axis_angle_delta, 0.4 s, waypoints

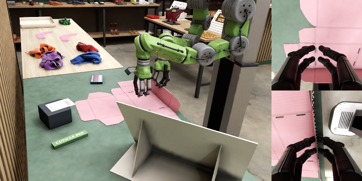R 378 36 65, 10 7 -99, -99 -10 -11, 0, tips 18 -9 144, 18 5 143, -18 7 144, -18 -6 143. L 528 203 108, 0 -1 -100, 16 -99 1, 8, tips 18 12 147, 18 -12 147, -18 -12 147, -18 11 147. Base. Camera 828 1232 637, -23 -87 -43, -97 24 4

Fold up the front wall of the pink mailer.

right position: 1.7 -4.5 0.0; rotation: -0.06 -0.13 -0.99 1.8; thumb: 0.0 0.8 -0.3; index: 0.0 -1.0 -0.6; middle: 0.0 -1.2 -0.6; ring: 0.0 1.1 -0.6
left position: 0.1 0.1 -0.1; gripper: 0.8; thumb: 0.0 0.0 0.0; index: 0.0 0.0 0.0; middle: 0.0 0.0 0.0; ring: 0.0 0.0 0.0
base: 0.0 0.0 0.0
